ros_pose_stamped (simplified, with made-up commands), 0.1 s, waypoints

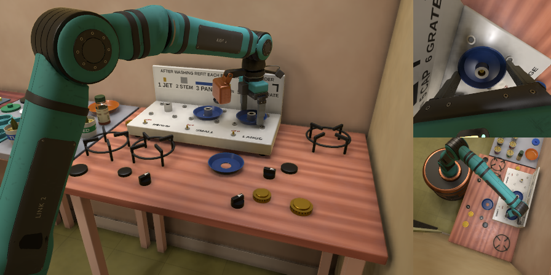R 885 -58 74, 0 0 -100, -49 -87 0, 101. Camera 45 -569 522, 67 56 -48, 63 -77 -2
pose: {position: {x: 0.8855, y: -0.0581, z: 0.0739}, orientation: {x: 0.968, y: -0.252, z: -0.001, w: 0.000}}
gripper: {position: 0.1010}

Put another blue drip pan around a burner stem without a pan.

pose: {position: {x: 0.8852, y: -0.0573, z: 0.0682}, orientation: {x: 0.967, y: -0.254, z: -0.001, w: -0.001}}
gripper: {position: 0.0986}
